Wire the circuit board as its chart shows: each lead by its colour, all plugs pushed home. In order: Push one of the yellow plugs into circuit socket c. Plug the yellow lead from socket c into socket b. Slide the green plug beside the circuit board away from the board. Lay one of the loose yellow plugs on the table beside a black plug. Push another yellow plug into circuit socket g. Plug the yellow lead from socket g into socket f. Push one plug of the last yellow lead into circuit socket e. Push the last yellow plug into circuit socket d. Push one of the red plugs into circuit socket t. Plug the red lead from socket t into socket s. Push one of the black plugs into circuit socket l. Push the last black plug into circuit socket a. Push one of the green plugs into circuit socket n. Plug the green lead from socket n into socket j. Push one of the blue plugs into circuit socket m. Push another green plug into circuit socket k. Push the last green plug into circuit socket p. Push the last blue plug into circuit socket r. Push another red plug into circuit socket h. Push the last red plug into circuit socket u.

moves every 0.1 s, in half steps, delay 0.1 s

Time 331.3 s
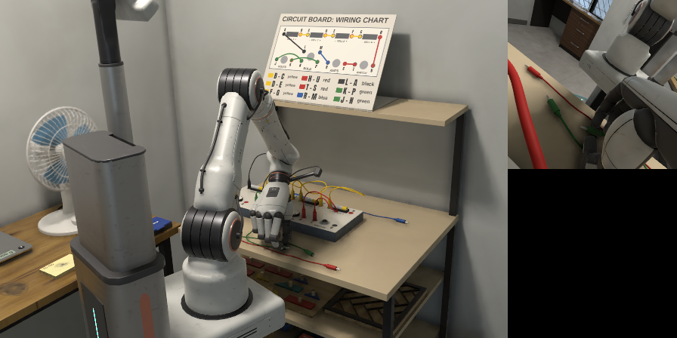C520 R510693609507598481461485409008t524546655i525588657m509562605r486557594l469555585e485569581

R474462499508490488500
R455450503512486484500t500501499
R444450504513484479500
R445462503511484481500t501503499
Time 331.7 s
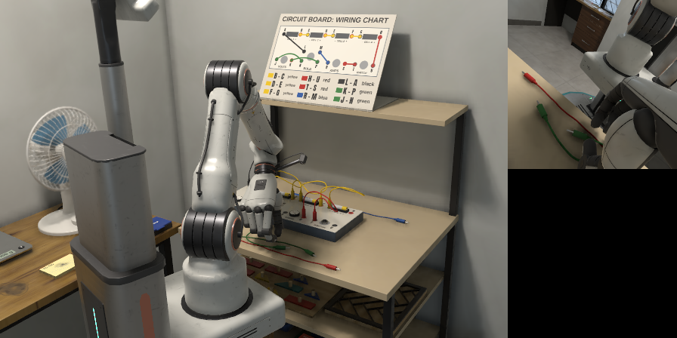C520 R501683611523597491470498405009t524545655i525588657m509562605r486557594l469555585e476561571

R466480500506490490500
hold
hold
hold
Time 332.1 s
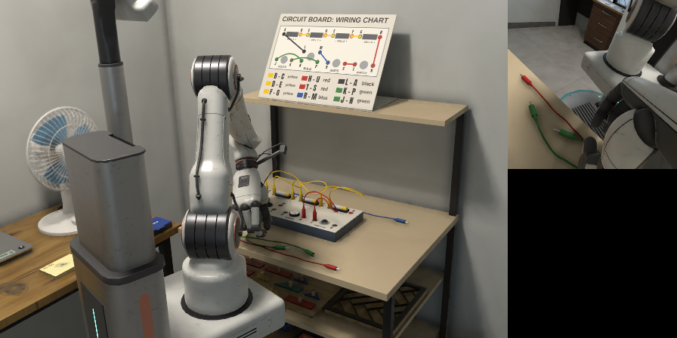C520 R498681611526596494473501404008t525546655i525588657m509562605r486557594l469555585e472559567

R519510493499488502500
R536524486500474500500
R538538483500470500500
R530542486500472500500
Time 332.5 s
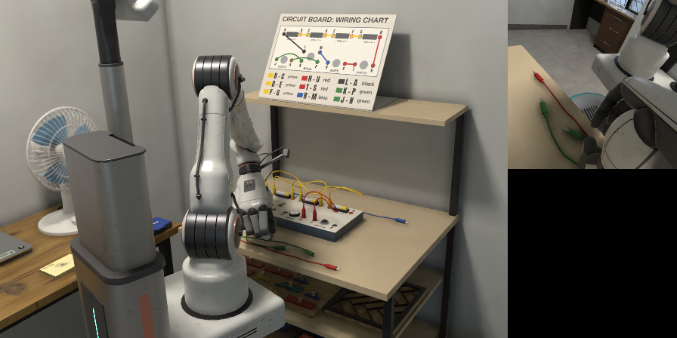C520 R504686609526597497488500401008t525546655i525588657m509562605r486557594l469555585e473559567

R519540490500482500500
R508530497
R503514505
R504502514
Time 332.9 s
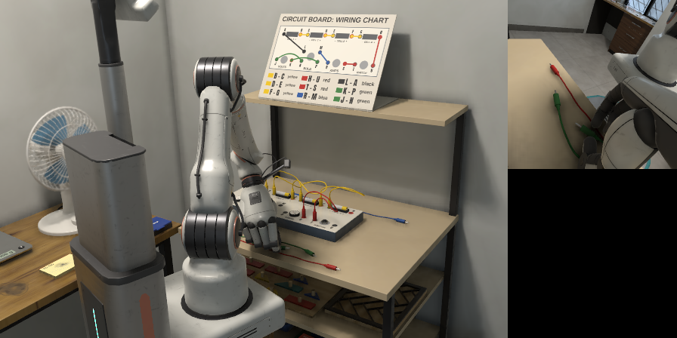C520 R506693609526597499496500400008t525546655i525588657m509562605r486557594l469555585e473560571

R505498515
R505500512
R503500508
Ri500499500
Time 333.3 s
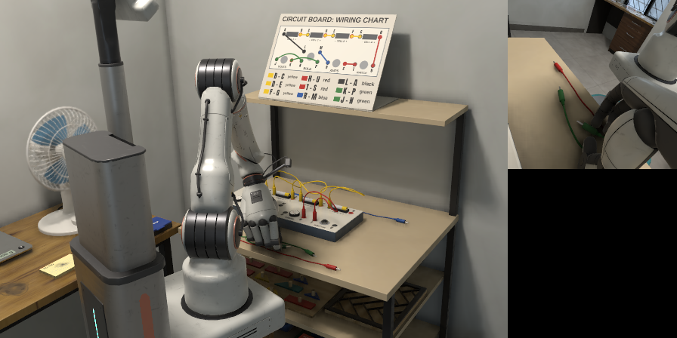C520 R507693612526597499495500400008t525546655i525588657m509562605r486557594l469555585e474562573

R500502494
R498504490
R498506493
R500506497
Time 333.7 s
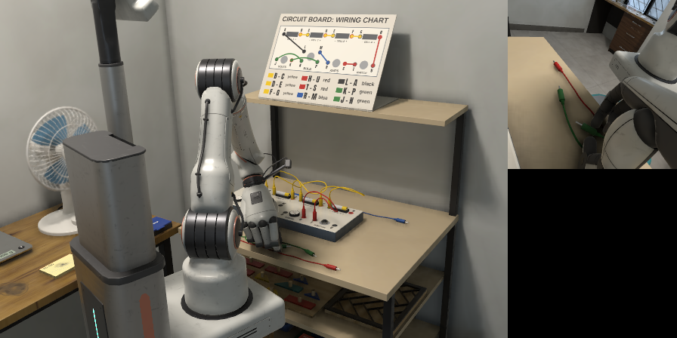C520 R507694611526597499496500400007t525546655i525588657m509562605r486557594l469555585e474562573

Rt499499500
Rt499502500i500497500
Rt499504500i500495500
hold
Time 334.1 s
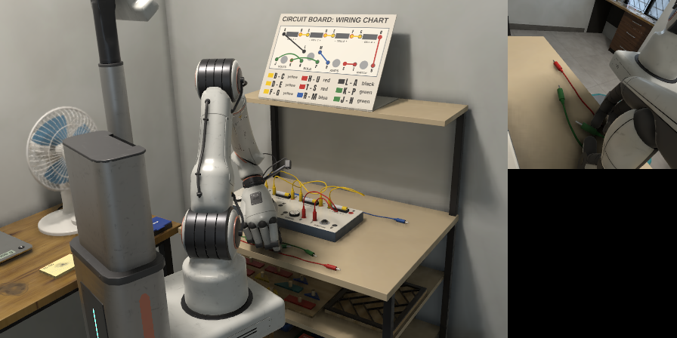C520 R507694611526597499496500400005t525548654i525585656m509562605r486557594l469555585e474562573

Ri501496500
Rt500503501i501496501
Ri501496501
Rt500503500i500495500
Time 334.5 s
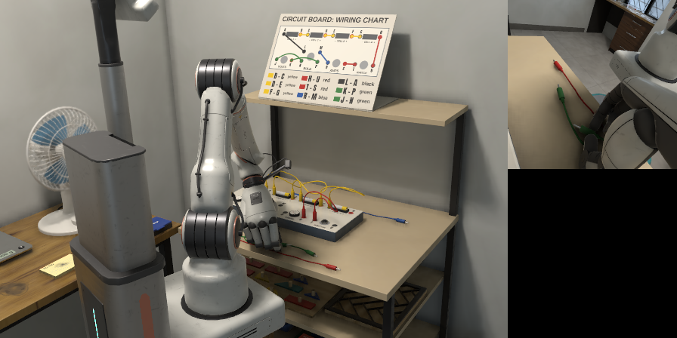C520 R507694611526597499496501400000t525551655i526580657m509562605r486557594l469555585e474562573

R501498498t500500499i500499499
R501492498t500503499i500496498m500500498r500500498l501500498
R501486498t500507497i501493496m500500495r500500496l501501496
R500482497t500505498i501494497r500500496
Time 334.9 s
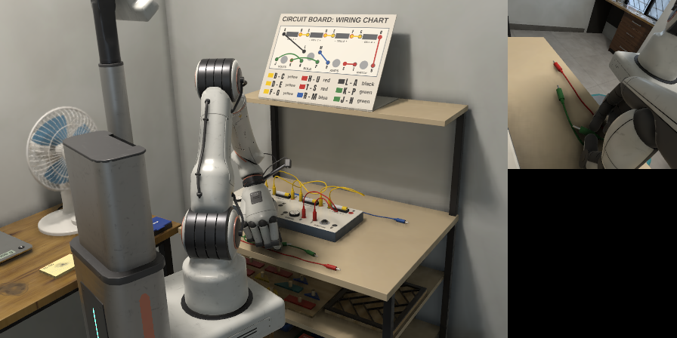C520 R507693611526597499496500400000t525551654i526578656m509562603r486557592l470556583e474561572

R500478497t500503499i500497499m500500495r500500496l501501496
R500476497m500500496r500500496l501501497
R501476498m500500496r500501496l500501497
R501476498m500500496r500501496l500500497
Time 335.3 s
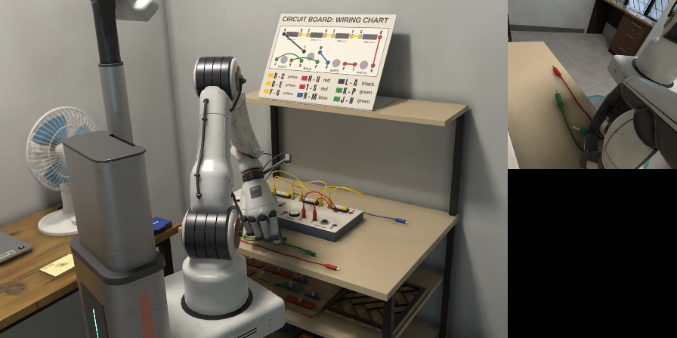C520 R507688611526597499496500400000t524551654i526578657m509562597r486558587l470557578e473559568

R500484500m500500496r500501496l500501497
hold
Rm500501498r499502498
hold
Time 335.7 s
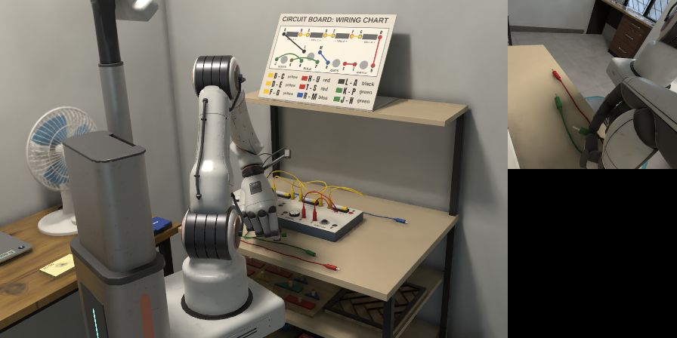C520 R507686611526597499496500400000t524551654i526578657m510563593r486559583l470558575e473559568

R498496499502502501500
R486480504506512505500i501496498r500501499l500500499
R474462512512522513500t501504499m500500499
R467448519518530518500t501505498i501495498r500501498
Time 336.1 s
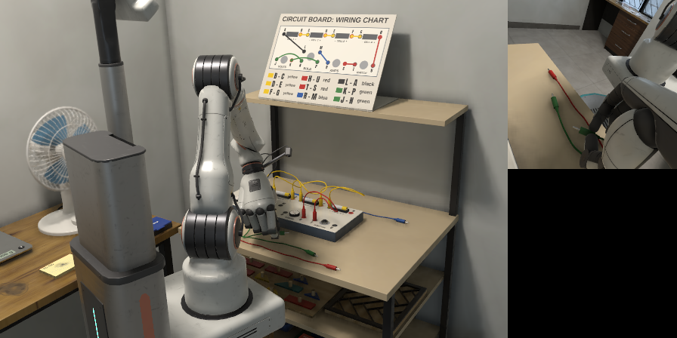C520 R504682613522598502487504401000t524551655i526578657m510563592r486560582l469558574e473558564

R467442527520536523500t501506498i501494497m500500498l500501499
R467442529522540524500t501507497r500501498
R468446534522540524500i501493496l500501499
R465456538523538525500t501508497i502492496m500501499
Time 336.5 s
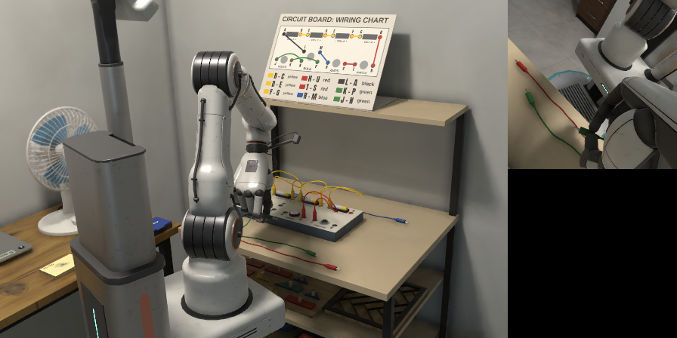C520 R496670620508599513458515411000t524552655i526578657m510563590r486561580l469559573e474555556

R463468542523536525500t501509496i502491495l501500499
R462480547523538525500
R463488552525538527500
R462494557526538528500
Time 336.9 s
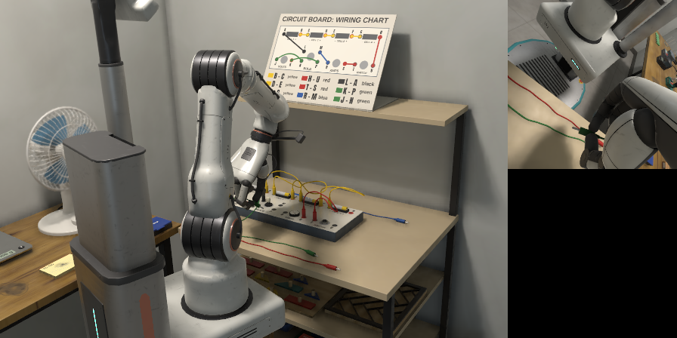C520 R487665631496596528432518429000t524552655i527577656m510564589r486561580l469560572e475554553

R463496558528538526500
R463498561527538523500
R465498562529538522500
R467498564530538520500
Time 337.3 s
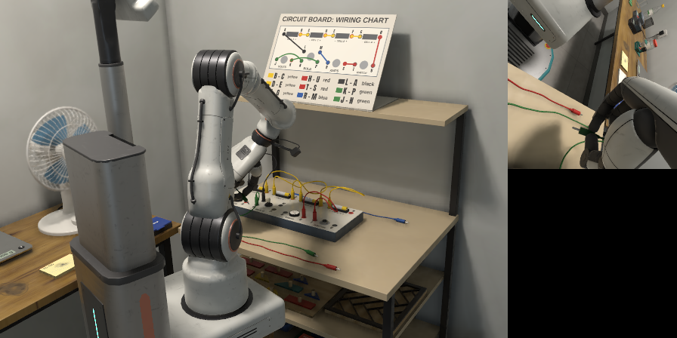C520 R478665646492588546412515455000t524552655i527577656m510564589r486561580l469560572e475554551

R468496568530540520500
R471496567530540518500
R473496572530542518500
R476496574528542513500
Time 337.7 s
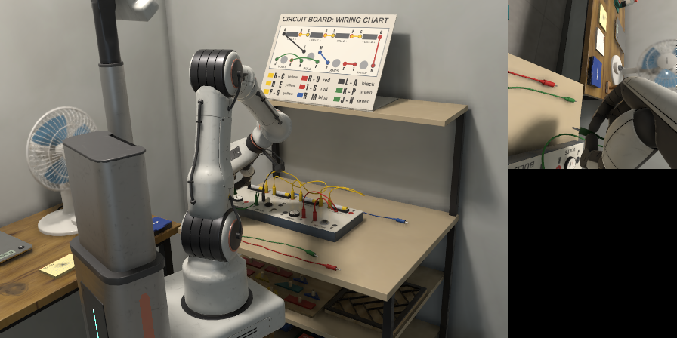C520 R472664663498577564401509486000t524552655i527577656m510564589r486561580l469560572e474553550

R478500578525544511500
R482506579519546508500
R487514576513546506500
R494526571509544505500
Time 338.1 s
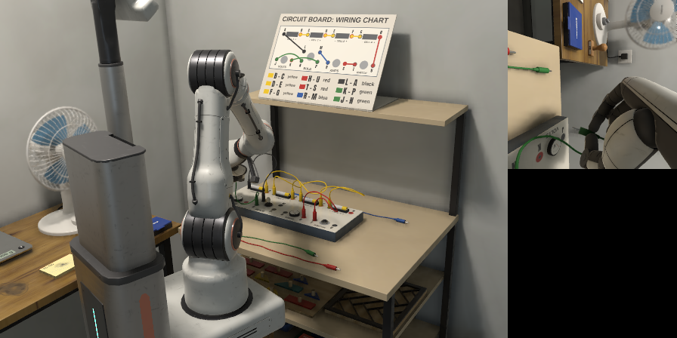C520 R469665682516569570402502521000t524552655i527577656m510564589r486561580l469560572e472554554

R501538564503542503500
R506540548500534503500
R507534532499524502500
R504520517500514500500
